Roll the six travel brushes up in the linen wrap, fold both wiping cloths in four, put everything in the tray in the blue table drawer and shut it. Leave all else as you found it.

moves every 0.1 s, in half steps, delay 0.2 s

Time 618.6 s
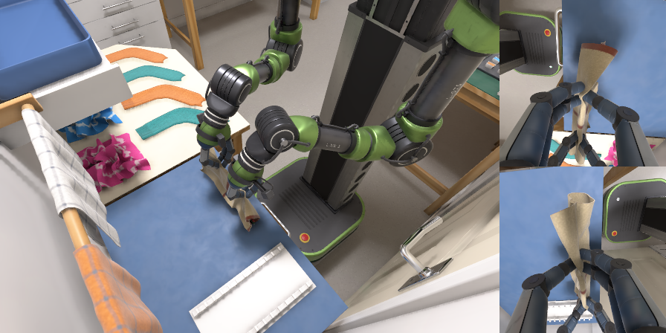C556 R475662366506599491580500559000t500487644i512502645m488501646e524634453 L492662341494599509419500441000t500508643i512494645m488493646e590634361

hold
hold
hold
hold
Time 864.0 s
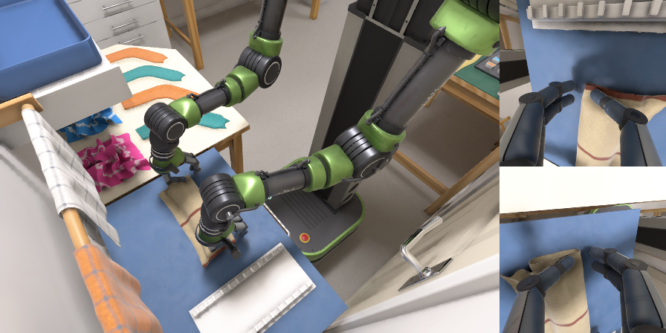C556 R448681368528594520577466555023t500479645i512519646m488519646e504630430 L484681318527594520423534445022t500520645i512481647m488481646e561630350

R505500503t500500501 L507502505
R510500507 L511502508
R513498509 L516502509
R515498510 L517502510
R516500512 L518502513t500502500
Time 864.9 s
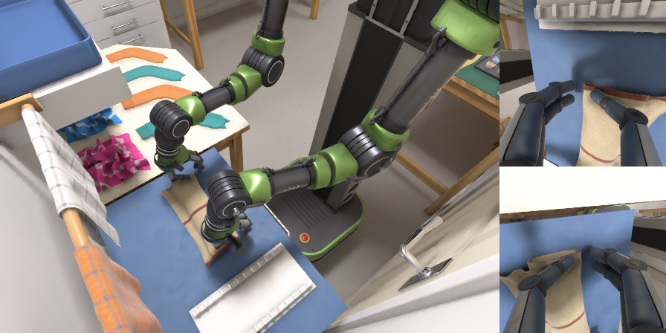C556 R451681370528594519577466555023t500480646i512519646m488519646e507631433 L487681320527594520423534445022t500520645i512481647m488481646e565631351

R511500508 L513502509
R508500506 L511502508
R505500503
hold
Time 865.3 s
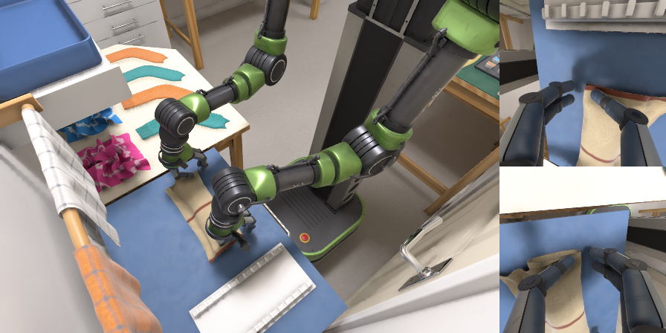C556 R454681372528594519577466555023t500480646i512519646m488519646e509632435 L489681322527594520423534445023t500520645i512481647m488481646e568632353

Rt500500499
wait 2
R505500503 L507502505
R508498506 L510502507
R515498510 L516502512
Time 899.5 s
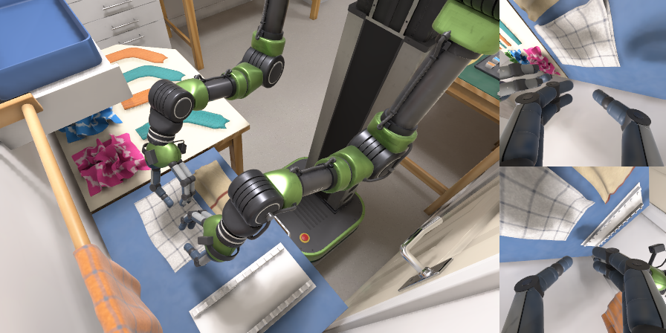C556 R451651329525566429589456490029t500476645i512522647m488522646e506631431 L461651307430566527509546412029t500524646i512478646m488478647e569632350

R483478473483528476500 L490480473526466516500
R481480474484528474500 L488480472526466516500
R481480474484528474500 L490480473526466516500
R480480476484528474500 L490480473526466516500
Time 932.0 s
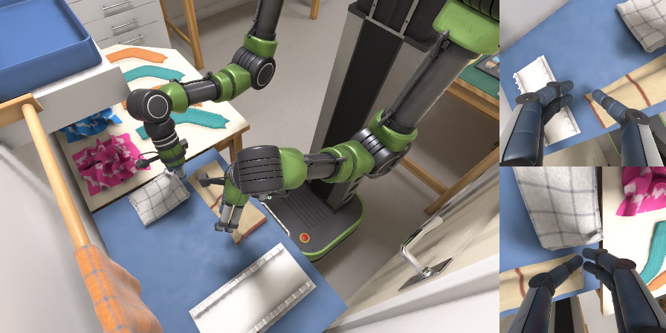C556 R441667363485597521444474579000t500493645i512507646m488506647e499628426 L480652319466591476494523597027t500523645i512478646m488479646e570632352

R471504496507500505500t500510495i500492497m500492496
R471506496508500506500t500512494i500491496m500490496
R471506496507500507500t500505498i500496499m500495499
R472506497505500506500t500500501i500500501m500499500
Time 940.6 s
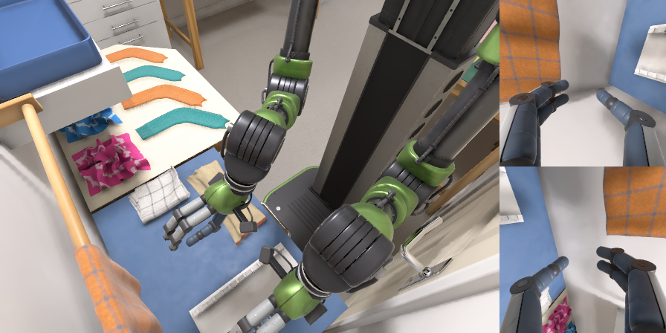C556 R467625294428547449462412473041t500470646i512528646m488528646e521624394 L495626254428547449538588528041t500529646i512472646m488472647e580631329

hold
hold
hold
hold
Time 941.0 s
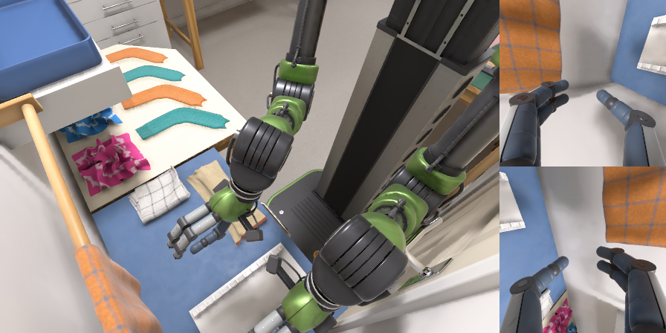C556 R467625293428547449461412474041t500470646i512528646m488528646e524625389 L495626253428547449539588527041t500529646i512472646m488472647e583631324

hold
hold
hold
hold
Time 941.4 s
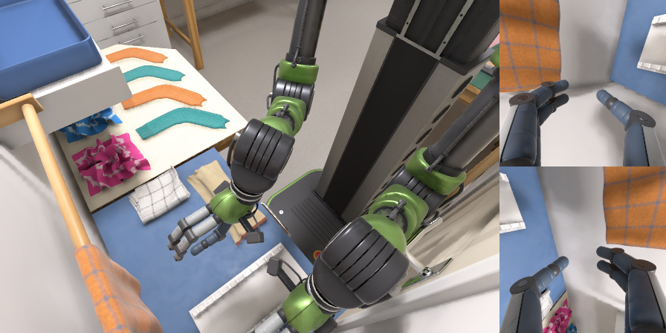C556 R468625292428547449462412473041t500470646i512528646m488528646e524624389 L496626252428547449538588528041t500529646i512472646m488472647e583631324

hold
hold
hold
hold
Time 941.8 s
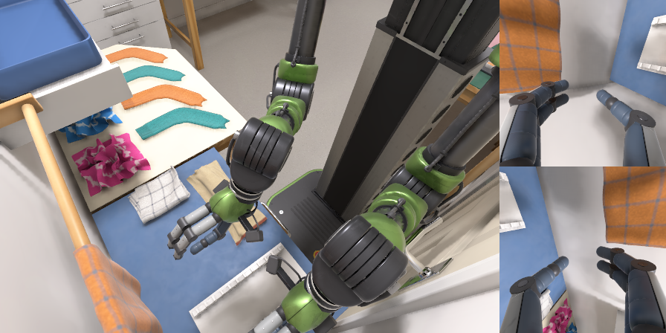C556 R468625293428547449461412474041t500470646i512528646m488528646e524624389 L496626252428547449539588528041t500529646i512472646m488472647e583631324

R500490503e498492499 L500490503e498492499
R500480503e498480499 L500478503e498480499
R500466503e498466499 L500464503e498466499
R500454503e498456499 L500454503e498456499
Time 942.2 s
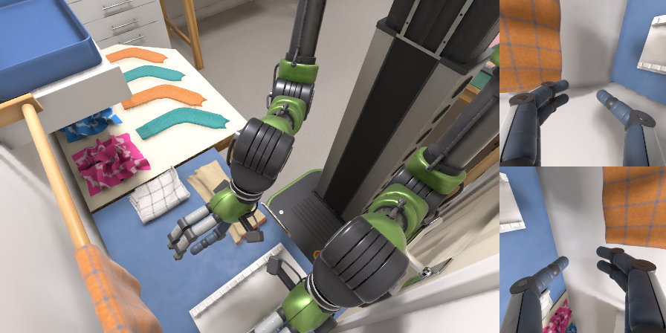C556 R468624292428547449461412474041t500470646i512528646m488528646e524623389 L496624252428547449538588528041t500529646i512472646m488472647e583630324

R502442504e498450496 L502444504e495450497
R500438503e496448495 L500438503e493448495
R500440503e498448496 L500440503e493448495
R500446503e498448496 L500444503e497448498
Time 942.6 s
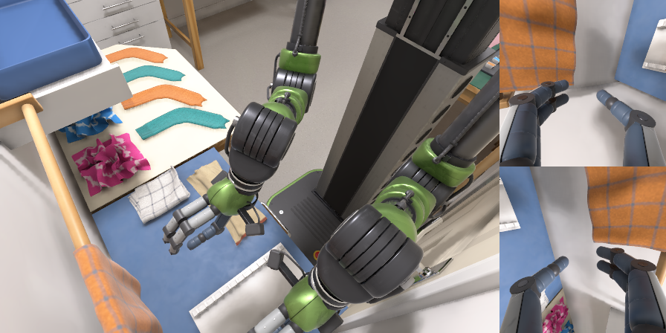C556 R468614292428547449462412474041t500470646i512528646m488528646e524615388 L496615252428547449538588528041t500529646i512472646m488472647e583622323

R500448503e498448499 L500448503e498450499
R502452504e500450500 L500452503e500450500
R502450504e500450500 L500450503e500450500
R502450504e500450500 L502450504e500450500
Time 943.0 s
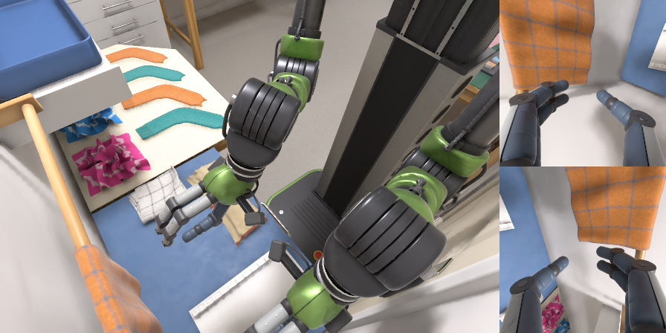C556 R468606292428547449461412474041t500470646i512528646m488528646e524608388 L496607252428547449539588528041t500529646i512472646m488472647e582615323

R500448503e498448499 L502446504e498450499
R500448503e498448499 L500448503e498450499
R500448503e498448499 L500448503e498450499
R500450503e498450499 L500450503e498450499
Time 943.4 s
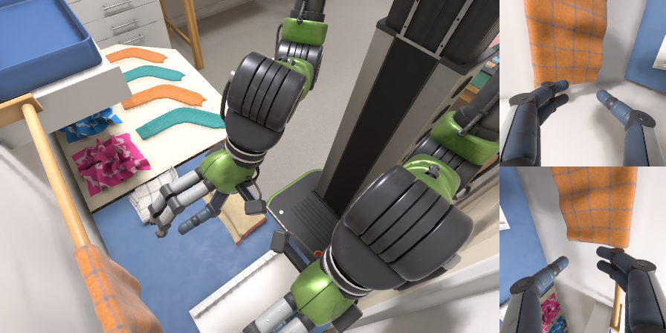C556 R468597292428547449461412474041t500470646i512528646m488528646e524599388 L496598252428547449539588528041t500529646i512472646m488472647e582606323

R500450503e498450499 L500450503e498450499
R500450503e498450499 L500450503e498450499
R500448503e498450499 L500448503e498450499
R500450503e498450499 L502450504e500450500
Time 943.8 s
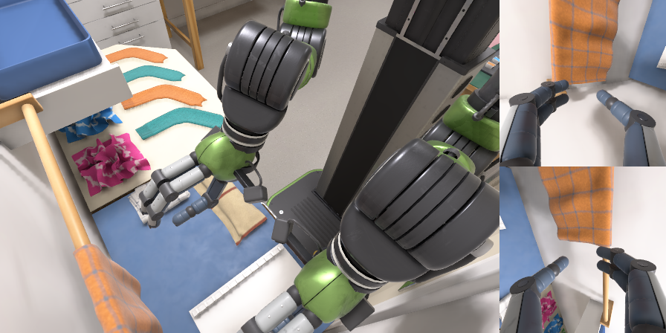C556 R468588292428547449461412474041t500470646i512528646m488528646e524590388 L496589252428547449539588528041t500529646i512472646m488472647e582597323

R500456503e499452502 L502454504e502450501
R502466504e501456506 L500464503e505454503
R502478504e500470503 L500478503e503468502
hold
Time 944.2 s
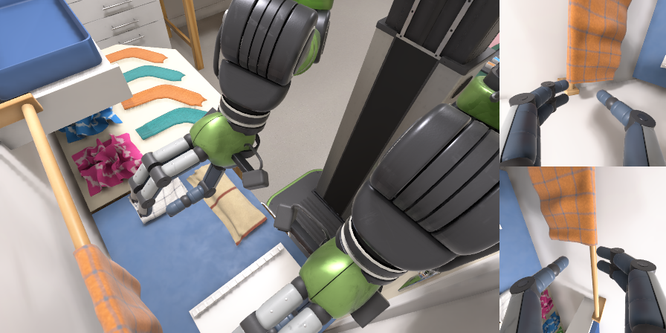C556 R468580292428547449461412474041t500470646i512528646m488528646e524581388 L496580252428547449538588528041t500529646i512472646m488472647e583588323

hold
hold
hold
hold
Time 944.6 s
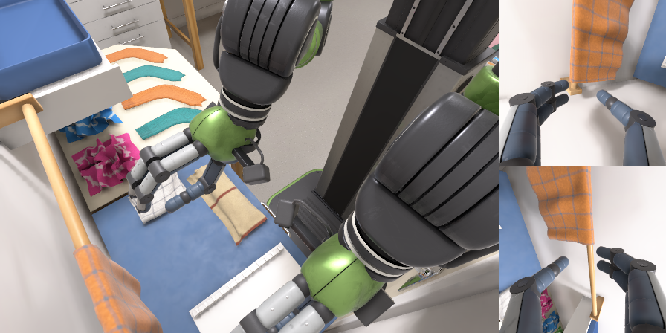C556 R468578292428547449461412473041t500470646i512528646m488528646e524577389 L496579252428548449539588528041t500529646i512472646m488472647e583584324

hold
R496498499 L497496500
R491498496501500498500 L491498496501500498500
R482500487503500495500 L480498486503500495500
R474500482505500493500 L472500480505500493500
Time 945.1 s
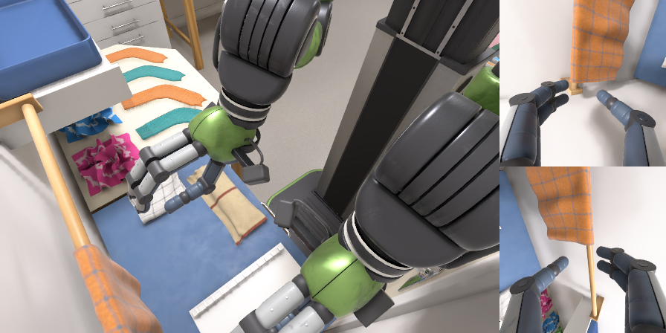C556 R468578292428547449461412474041t500470646i512528646m488528646e524577389 L496579252428547449539588528041t500529646i512472646m488472647e583584324

R468502475506500492500 L467502477506500492500
R467502474506498492500 L466502476506500492500
R467502474506498492500 L466500476504500491500
R466502476506498492500 L466500476504500491500
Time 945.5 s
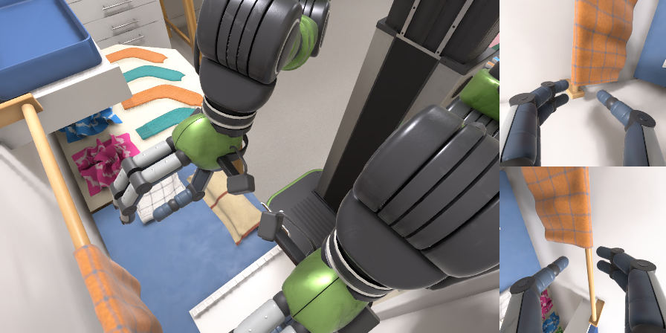C556 R463578289429551450458414471041t500470646i512528646m488528646e521574384 L491579248430551451542586530041t500529646i512472646m488472647e578582319

R468502475506500492500 L464502477505500493500
R468506475505500493500 L464504477503500495500
R467512477503500495500 L466512479503500495500
R468518480 L469516478
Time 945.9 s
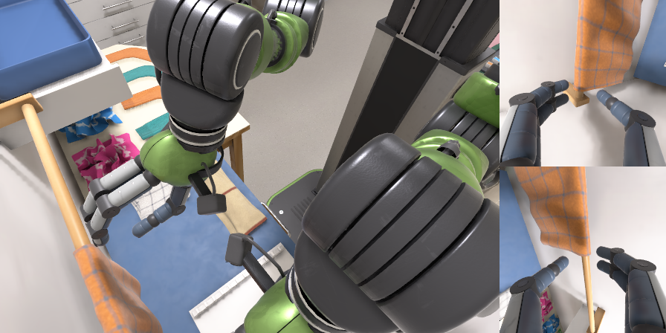C556 R457579283433556452454417468041t500470646i512528646m488528646e516569378 L485580243433556452546583533041t500529646i512472646m488472647e570578313

R471520482 L472518480
R474520484 L474520484
R481514489 L481516489
R486510492 L487512494
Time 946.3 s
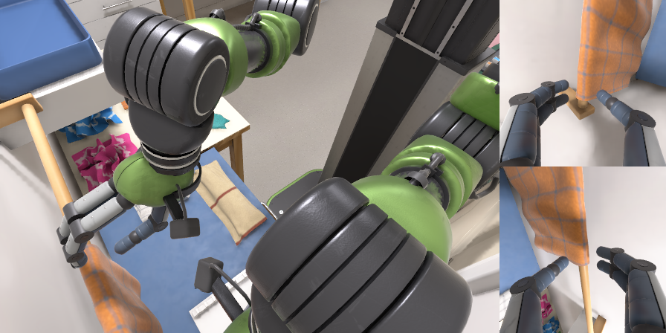C556 R451583279434558453453419466041t500470646i512528646m488528646e513565374 L479583239434559453548581534041t500529646i512472646m488472647e566575309

L494504498
R497500500
hold
hold
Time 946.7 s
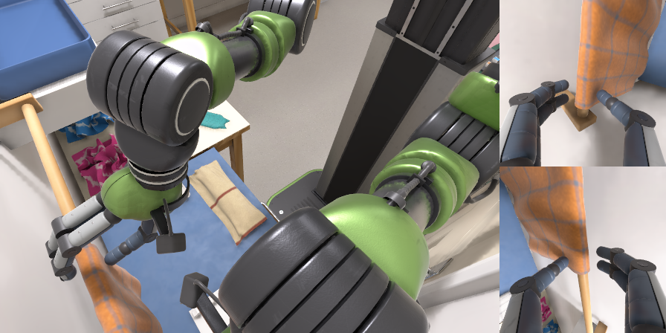C556 R448585276434558453453419466041t500470646i512528646m488528646e511563372 L476586237434559453548581534041t500529646i512472646m488472647e564574308

hold
hold
hold
R502498504501500498500 L500498503
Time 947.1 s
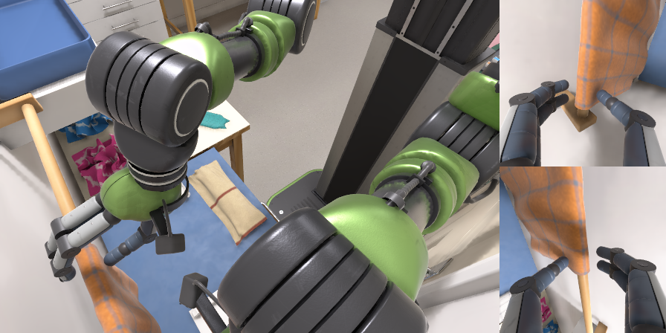C556 R448585276434558453453419466041t500470646i512528646m488528646e511563372 L476586237434559453548581534041t500529646i512472646m488472647e564574308

hold
hold
hold
hold
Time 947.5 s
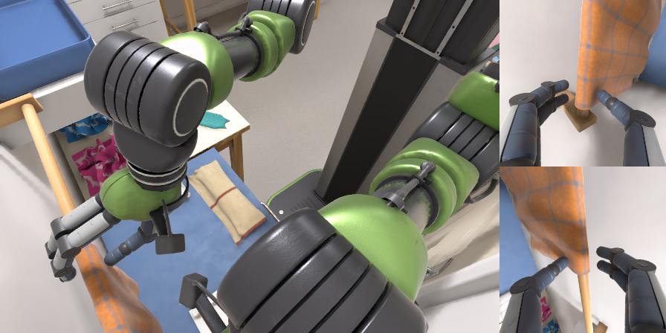C556 R448585276434559453452419466041t500470646i512528646m488528646e511563372 L476586237434559453548581534041t500529646i512472646m488472647e564574308

hold
hold
hold
Rt500501500 Lt500499500m500501500
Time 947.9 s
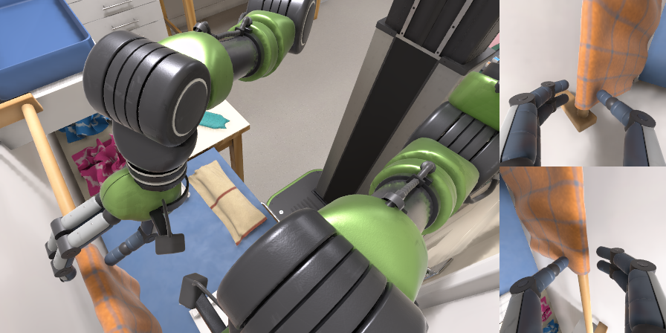C556 R448585276434559453452419466041t500470646i512528646m488528646e511563372 L476586237434559453548581534041t500529646i512472646m488472647e564574308

R499500502t500505500i500496500m500495500 L499498502t500495500i500504500m500505500
R497502500 L497500500
R494502501t500505500i500496500 L496500499t500495500i500504500m500505500
R496502502t500505500i500496500m500495500 L496500499t500495500i500504500m500505500
Rt500505500i500496500m500496500 Lt500495500i500504500m500505500
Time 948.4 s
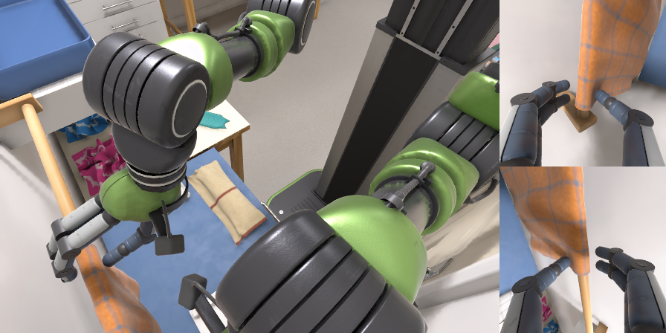C556 R448586276434559453452419466034t500474646i512525646m488525646e510563372 L475586236434559453548581534033t500525646i512475646m488476647e564574308

R500500503t500505500i500496500m500496500 Lt500495500i500504500m500505500
R500498503t500505500i500496500m500496500 Lt500495500i500504500m500505500
Rt500506499i500496500m500496500 Lt500494499i500504500m500505500
Rt500506499i500496500m500496500 L500498503t500494499i500504500m500505500
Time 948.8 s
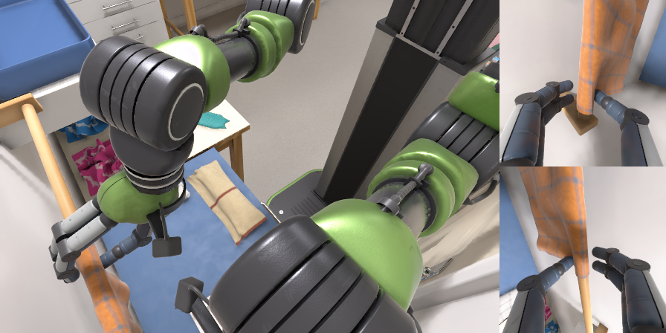C556 R447586276434559453452419466025t500479646i512521646m488521646e510563372 L475586236434559453548581534025t500522646i512478646m488481647e564573308

Rt500502499i500496500m500496500 Lt500499499i500504500m500505500
Ri500496500m500496500 Li500504500m500505500
Ri500496500m500495500 Li500504501m500506500
Rt500502499i500496500m500495500 Li500504501m500506500
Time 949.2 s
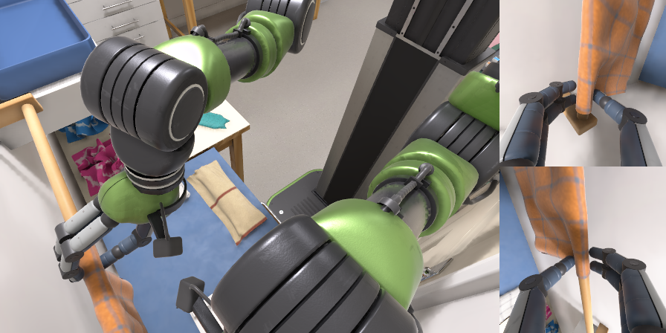C556 R448586276434559453452419465020t500480646i512517646m488517646e510563372 L475586236434559453548581534019t500520646i512483646m488486647e564574308

Rt500502499i500496500m500495500 Lt500499500i500505500m500507499
Rt500502499i500495500m500494499 Li500506500m500508499
Rt500502499i500495500m500493499 Li500506500m500508499
Rt500502499i500494499m500496499 Li500506499m500503498
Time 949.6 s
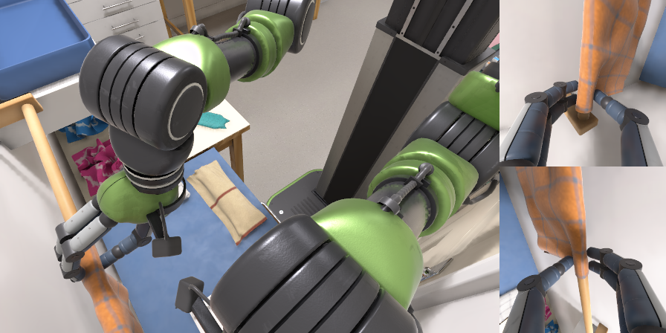C556 R447586276434559453452419466019t500478646i512514647m488514647e510563372 L475586236434559453548581534017t500522646i512488647m488489648e564573308

Rt500501499i500493499m500498499 Li500508499
R504500505i500493499 L504498505i500508498m500502498
R505498506t500504499i500496498m500495498 L507496507t500497499i500504498m500505498
R509496509t500507498i500494497m500493498 L509494509t500493498i500506497m500508498
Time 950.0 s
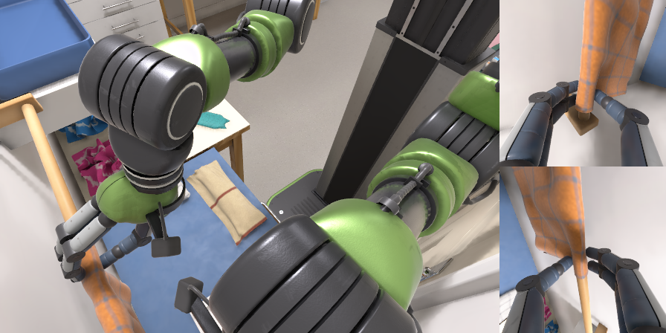C556 R447586276434559453452419466019t500477646i512512648m488513647e510563372 L475586236434559453548581534016t500522646i512490648m488489648e564573308

R510494510t500510497i500491496m500490497 L510492510t500490497i500509496m500510497
R512492511t500510497i500491496 L512490511t500490496i500511495m500511495
R512490511m500490496 L512488514m500511495
R514490512 L514486515
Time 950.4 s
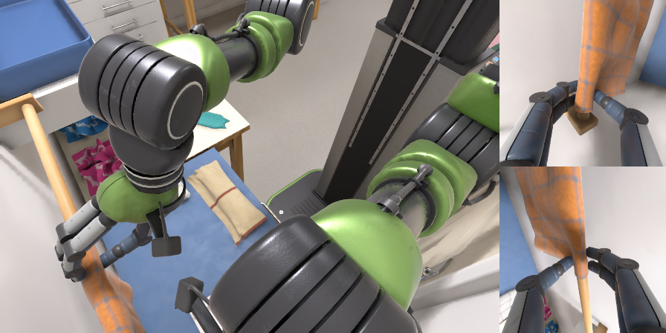C556 R447585276434559453452419466018t500478645i512512648m488513648e511563372 L475586236434559453548581534015t500521646i512489648m488489648e564574308

R515488513 L516484516t500490497
L516484516
R511492512 L517484514
R508494510 L515488513
